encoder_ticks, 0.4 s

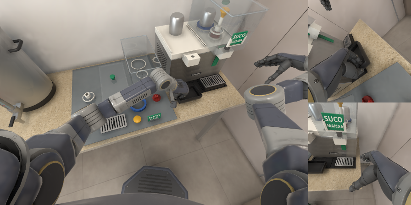R joints 22 71 53 49 -4 -103 -42, 589 -438 206, -3 50 -87, 100 5 0, 96, tips 15 -12 123, 21 106 124, 4 106 125, -13 107 122, -28 104 102. L joints 9 47 -65 76 41 -58 -19, 528 -80 50, 20 7 -98, -38 93 -1, 4, tips 15 -38 124, 22 -57 125, 6 -57 125, -10 -43 56, -22 -42 51. Torso joints 578. Base. Head 6 57. Camera 104 5 640, 54 5 -84, 10 -100 0
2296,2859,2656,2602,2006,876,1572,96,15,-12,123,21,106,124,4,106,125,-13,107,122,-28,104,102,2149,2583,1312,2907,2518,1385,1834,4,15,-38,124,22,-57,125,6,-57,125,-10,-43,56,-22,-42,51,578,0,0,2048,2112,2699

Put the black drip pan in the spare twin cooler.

2296,2858,2656,2604,2007,875,1572,96,15,-12,123,21,106,124,4,106,125,-13,107,122,-28,104,102,2124,2635,1346,2788,2612,1418,1712,0,22,-81,98,19,-33,113,5,-33,109,-10,-43,56,-22,-42,51,578,0,0,2048,2113,2699
